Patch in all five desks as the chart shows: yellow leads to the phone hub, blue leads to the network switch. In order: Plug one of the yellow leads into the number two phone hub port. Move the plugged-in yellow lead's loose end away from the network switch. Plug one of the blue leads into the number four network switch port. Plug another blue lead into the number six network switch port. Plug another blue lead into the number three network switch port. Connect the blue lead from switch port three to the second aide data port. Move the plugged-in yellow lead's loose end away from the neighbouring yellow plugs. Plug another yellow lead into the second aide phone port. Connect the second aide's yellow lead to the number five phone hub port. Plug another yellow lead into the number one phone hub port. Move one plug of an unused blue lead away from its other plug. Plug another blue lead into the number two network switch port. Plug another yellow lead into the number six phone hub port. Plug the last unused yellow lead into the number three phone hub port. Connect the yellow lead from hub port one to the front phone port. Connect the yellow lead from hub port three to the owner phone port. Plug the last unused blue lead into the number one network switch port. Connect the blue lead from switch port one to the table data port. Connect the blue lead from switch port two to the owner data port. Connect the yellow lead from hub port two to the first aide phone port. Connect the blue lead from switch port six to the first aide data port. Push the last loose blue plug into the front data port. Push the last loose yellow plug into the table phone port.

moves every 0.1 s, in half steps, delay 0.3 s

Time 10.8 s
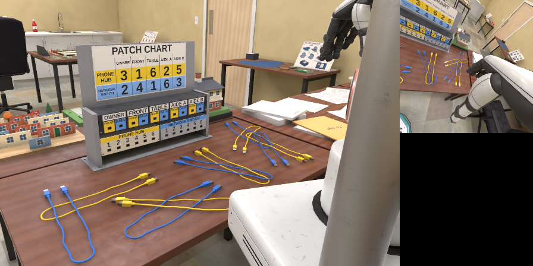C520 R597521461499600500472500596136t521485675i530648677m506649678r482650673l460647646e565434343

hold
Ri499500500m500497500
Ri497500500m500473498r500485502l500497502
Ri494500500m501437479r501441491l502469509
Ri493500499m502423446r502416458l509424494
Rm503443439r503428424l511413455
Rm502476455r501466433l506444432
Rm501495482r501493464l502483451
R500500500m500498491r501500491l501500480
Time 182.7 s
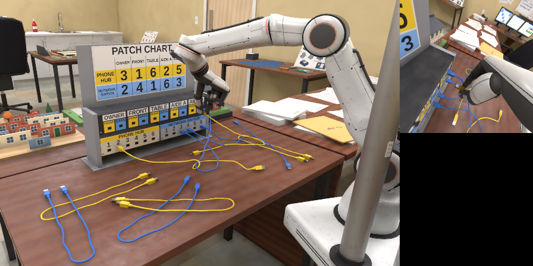C520 R506585544486597518580500559001t524549677i523580678m509565589r485562579l468560572e578510457

R497498505t501510497i502489496
hold
hold
R502496499
hold
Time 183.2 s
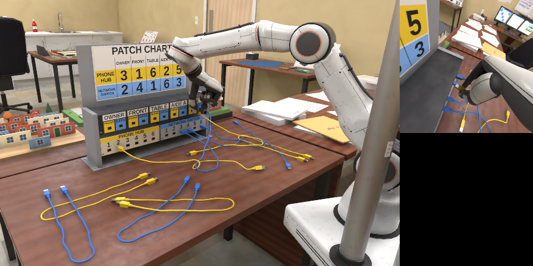C520 R503586549486597519581500558002t524549677i523580678m509565589r485562579l468560572e575512460

hold
R500496500500492502500
R499496504500486502500
R500496506500490500500t501512497i502488496
R499498506t500511497i501489496
R497498505
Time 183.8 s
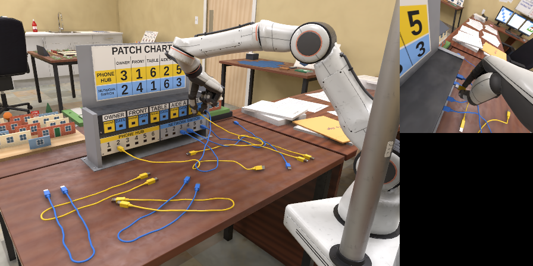C520 R502585549484597519579501562002t524549677i523580678m509565589r485562579l468560572e577511459

R497498503
R500498502t501511497
R501498502
hold
hold
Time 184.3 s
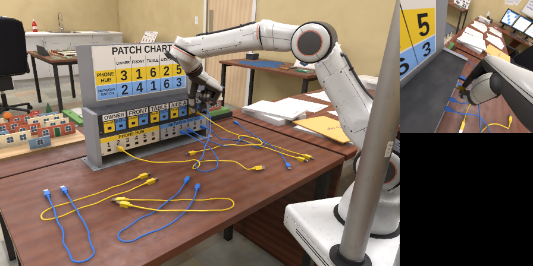C520 R501585551484597518577501564002t523549677i523580678m509565589r485562579l468560572e576512460

hold
hold
R503498497
R505498495
R506496491
R509496490
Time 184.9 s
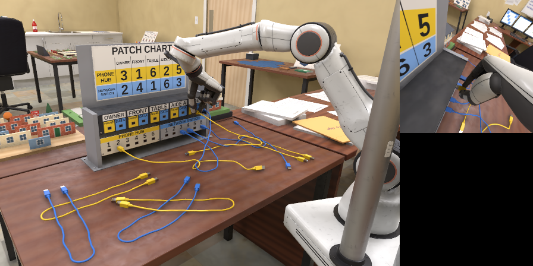C520 R501585551484597518577501564002t523549677i523580678m509565589r485562579l468560572e576512460

R508498492
R508498494
R506498493
hold
hold
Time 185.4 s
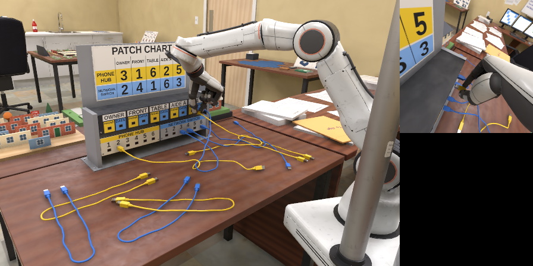C520 R503585549484597518577501564002t523549677i523580678m509565589r485562579l468560572e578511459

hold
R500496502
R497494505
R496494507
R499496506
R499498506
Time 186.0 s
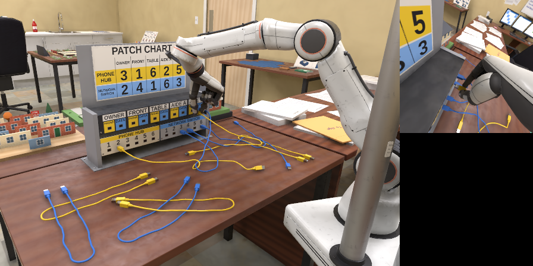C520 R502585549484597518577501564002t523549677i523580678m509565589r485562579l468560572e577511459

R499498504
R500498502
R500498502t502513497i502487496
R500498502t503515496i503484495
Rt503518495i503482494
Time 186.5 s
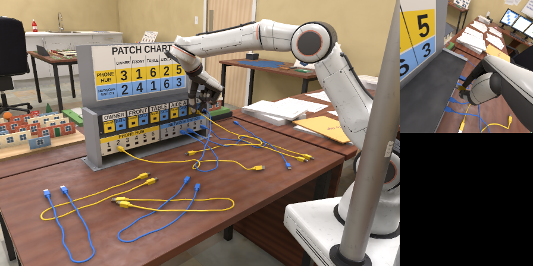C520 R501585551484597518577501564002t522549677i523580678m509565589r485562579l468560572e576512460

Rt503519494i503480493
Rt503522492i504478491
Rt503519493i504480492
Rt502513496i502485495
hold
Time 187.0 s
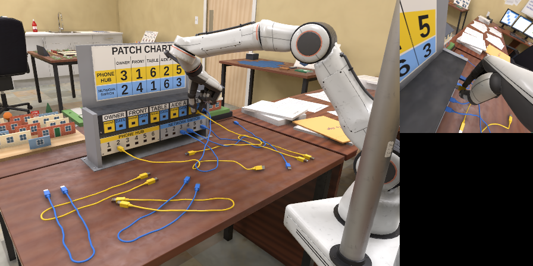C520 R501585551484597518577501564001t522550677i523579679m509565589r485562579l468560572e576512460

Rt502514496i502485495
Rt502511497i502488496
R500496502500502500500t502514496i502486495
R497498503500506500500
R497498505500506500500t503516495i503483494
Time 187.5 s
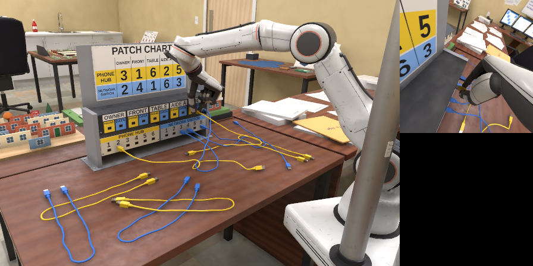C520 R501585551484597518577501564002t523549677i523579679m509565589r485562579l468560572e576512460

R495498505502506500500t503519494i503480492
R497498503505504503500t504522493i504478491
R502500500508502508500t505525491i505475489
R502498499508500508500t505528490i505472488
Rt505530489i505471487
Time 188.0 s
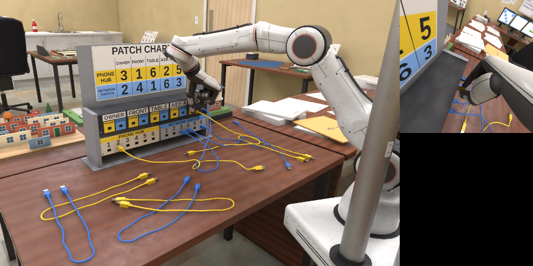C520 R500585552485597520580500560001t522549677i523579678m509565589r485562579l468560572e574514461

Ri503470486
R498496500i502469486
Rt506528490i505472488
Rt506527490
Rt503514496i501486495
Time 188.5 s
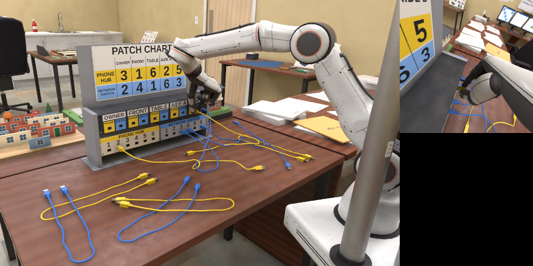C520 R500585552481595523580501560000t521550676i523579678m509565589r485562579l468560572e575512460

R496498499t498499500i496498499
Rt498498500i495500500
Rt500498500i499501500
Rt500498500i499501499
Rt500498500i499502499
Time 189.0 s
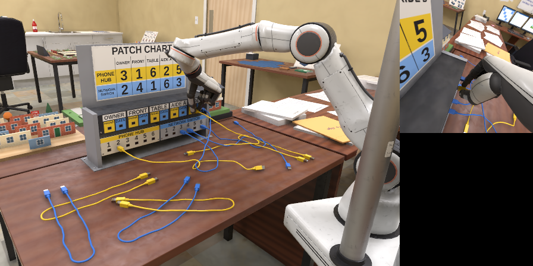C520 R500585552481595524580501560002t521549677i524581679m509565589r485562579l468560572e575513460

Rt500495500i498507499m500497505r500498505l501498505
Rt500497500i498508499m500499505r500499506l500499505
Rt500499500i499505500m499500508r500498505l501498505
Rm499500505r500496506l501498506
Rm500497507r500497506l501499504
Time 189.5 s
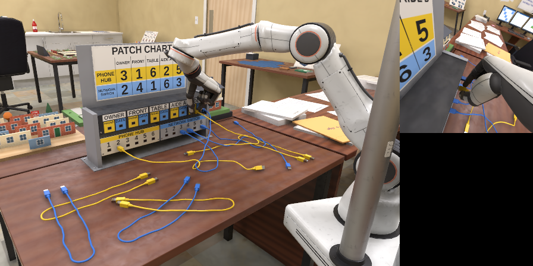C520 R500585552481595524580501560010t521544677i522587678m510563593r486560583l469558575e575512460

Ri500499500m500498506r500500505l500500504
R505500497m500500507r500500503l500500502
R510504492502496500500m500500503r500500503l501500502
R516506487502494500500m500501503
R516508485502494500500r500500502l501499501
